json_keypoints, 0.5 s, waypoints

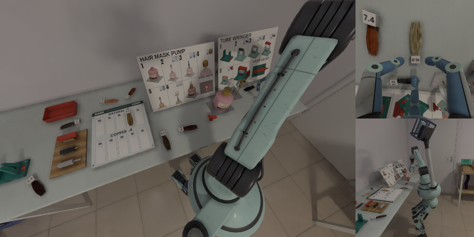R 65 -557 64, -1 1 -100, 68 73 0, 51, tips 0 -34 146, 29 17 146, -29 17 146. Base. Camera 27 165 598, 39 -34 -86, -66 -75 0
{"arm": {"points": [66.0, -558.1, 183.9, 40.8, -582.9, 63.8, 89.4, -530.4, 64.1], "thumb": [0.0, -33.8, 146.5], "index": [29.4, 16.6, 146.3], "middle": [-29.2, 16.9, 146.5]}, "base": [0.0, 0.0, 0.000]}

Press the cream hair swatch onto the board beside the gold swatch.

{"arm": {"points": [70.2, -557.8, 166.4, 44.8, -583.0, 46.3, 93.7, -530.3, 46.5], "thumb": [0.0, -33.5, 146.9], "index": [29.7, 16.7, 146.4], "middle": [-29.5, 16.9, 146.6]}}
